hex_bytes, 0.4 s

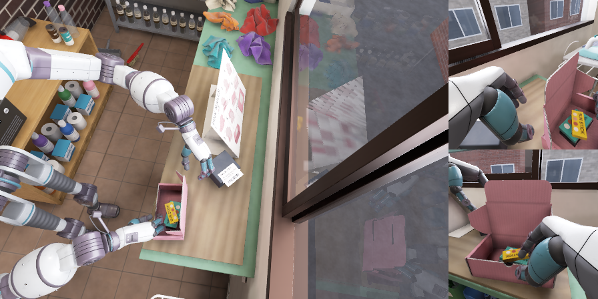R -166 1039 191, 23 81 54, 97 -20 -12, 10, tips 21 39 153, 29 77 154, 7 62 139. L -17 948 360, -10 91 -41, -84 15 53, 49, tips 21 -23 153, 30 -92 154, 6 -92 154. Base. Camera 1949, 10 90 43, 99 -11 0

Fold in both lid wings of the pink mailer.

800800800800800800EE48038498007FF7C58018027EE7F97FF8628CF84E7D17C2975800800800800800800800800800800803802
